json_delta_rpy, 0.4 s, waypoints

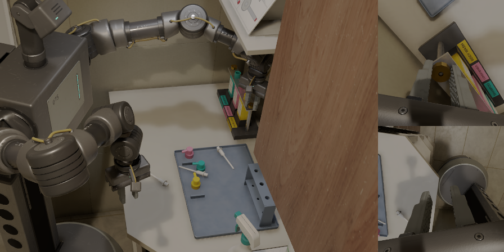R 400 -204 275, 0 0 -100, -68 -73 0, 28. L 656 443 162, 0 0 -100, -92 39 0, 25. Base. Camera 718 -1014 1327, -15 73 -67, 97 25 6

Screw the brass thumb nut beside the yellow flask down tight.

{"right": {"position": {"x": 0.9, "y": 0.1, "z": -0.3}, "rotation": {"roll": -0.1, "pitch": 0.0, "yaw": 0.0}}, "left": {"position": {"x": 1.5, "y": 0.6, "z": 0.1}, "rotation": {"roll": 0.0, "pitch": 0.0, "yaw": 4.0}, "grip": 0.36}}
